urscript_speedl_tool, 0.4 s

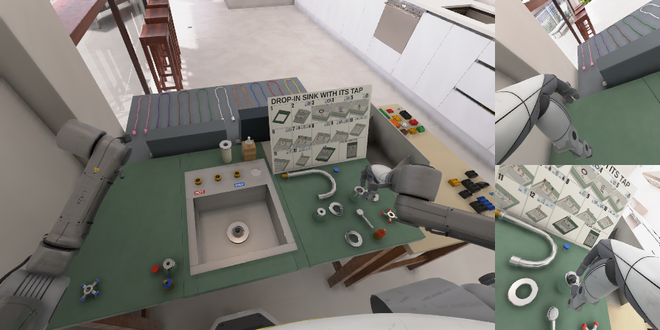R 398 625 409, -1 100 0, 11 0 99, 10, tips 17 32 122, 18 70 124, 7 47 80, -11 43 71. L -429 556 472, 0 100 0, 52 0 -85, 91, tips 10 2 133, 26 -105 135, 7 -105 135, -11 -43 71. Base. Head -12 50. Camera 1560, 0 77 64, 100 0 0

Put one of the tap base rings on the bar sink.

speedl(in_tool([-0.137, 0.041, 0.091, 0.01, 0.00, 0.39]), a=5) # right
rq_move(228) # right
set_thumb([0.000, 0.000, 0.000]) # right
set_index([0.000, 0.000, 0.000]) # right
set_middle([0.000, 0.000, 0.000]) # right
set_ring([0.000, 0.000, 0.000]) # right
speedl(in_tool([0.000, 0.000, 0.000, 0.00, 0.00, 0.00]), a=5) # left
rq_move(32) # left
set_thumb([0.000, 0.000, 0.000]) # left
set_index([0.000, 0.000, 0.000]) # left
set_middle([0.000, 0.000, 0.000]) # left
set_ring([0.000, 0.000, 0.000]) # left
set_base([0.000, 0.000, 0.000])
set_head([0.00, 0.00])
